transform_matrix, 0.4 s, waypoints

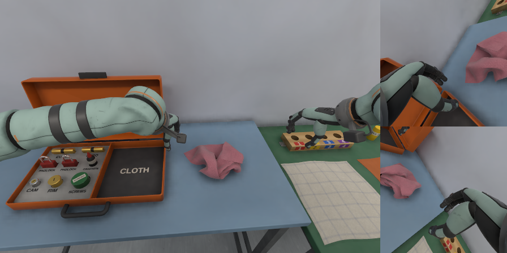R 492 -325 169, 8 4 -100, 92 37 8, 44, tips 12 11 105, 18 67 105, 3 68 105. L 536 18 132, 5 -1 -100, -95 32 -6, 44, tips 13 -11 104, 18 -68 106, 4 -68 105. Base. Camera 165 -8 493, 77 -6 -64, -6 -100 1
right matrix: -0.375 0.924 0.077 0.492 0.927 0.373 0.036 -0.325 0.005 0.085 -0.996 0.169; gripper: 0.044; thumb: 0.012 0.011 0.105; index: 0.018 0.067 0.105; middle: 0.003 0.068 0.105
left matrix: -0.318 -0.947 0.054 0.536 -0.948 0.318 -0.015 0.018 -0.003 -0.056 -0.998 0.132; gripper: 0.044; thumb: 0.013 -0.011 0.104; index: 0.018 -0.068 0.106; middle: 0.004 -0.068 0.105
base: 0.000 0.000 0.000

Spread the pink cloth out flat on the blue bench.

right matrix: -0.366 0.928 0.071 0.490 0.929 0.360 0.089 -0.324 0.057 0.099 -0.993 0.167; index: 0.018 0.068 0.105
left matrix: -0.282 -0.959 -0.001 0.596 -0.959 0.282 0.000 -0.042 0.000 0.001 -1.000 0.053
